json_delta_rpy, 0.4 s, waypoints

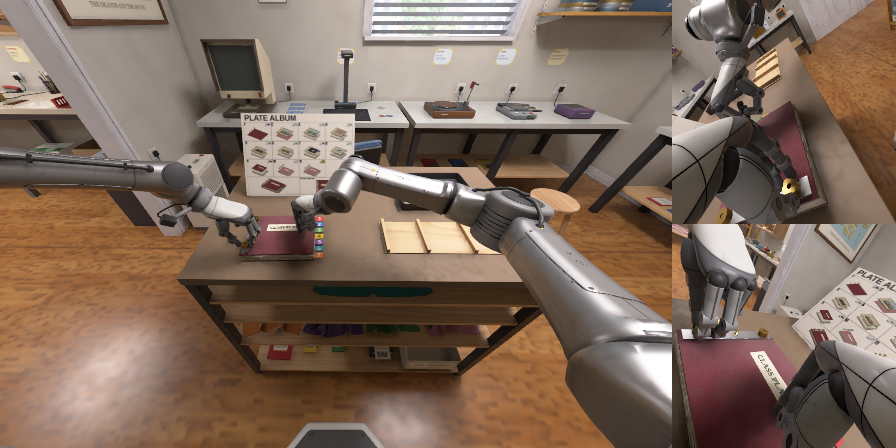R 635 109 43, 0 19 -98, 76 63 12, 0, tips 22 48 87, 18 53 135, 7 47 80, -11 44 72. L 574 260 53, 1 0 -100, -23 97 -1, 11, tips 16 -35 133, 26 -65 136, 6 -61 135, -11 -46 60. Base. Head 0 42. Camera 139 2 516, 74 0 -67, 0 -100 0

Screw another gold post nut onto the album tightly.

{"right": {"position": {"x": -0.2, "y": -1.1, "z": -7.9}, "rotation": {"roll": -0.3, "pitch": 0.4, "yaw": -0.1}, "thumb": {"thumb_x": -0.4, "thumb_y": -0.2, "thumb_z": 0.5}, "index": {"index_x": -1.0, "index_y": 8.1, "index_z": 1.0}, "middle": {"middle_x": -0.5, "middle_y": -0.1, "middle_z": -0.7}, "ring": {"ring_x": -0.1, "ring_y": -0.1, "ring_z": 0.0}}, "left": {"position": {"x": -1.2, "y": -0.2, "z": 0.0}, "rotation": {"roll": 0.1, "pitch": 0.1, "yaw": -44.9}, "grip": 0.00, "thumb": {"thumb_x": -1.0, "thumb_y": -8.0, "thumb_z": -2.0}, "index": {"index_x": -1.6, "index_y": 8.2, "index_z": -2.8}, "middle": {"middle_x": 0.1, "middle_y": 4.2, "middle_z": -2.0}, "ring": {"ring_x": 0.0, "ring_y": 0.4, "ring_z": -0.2}}, "base": {"forward": -0.1, "left": 0.0, "turn_left": 0.0}, "head": {"pan": 0.2, "tilt": 0.1}}
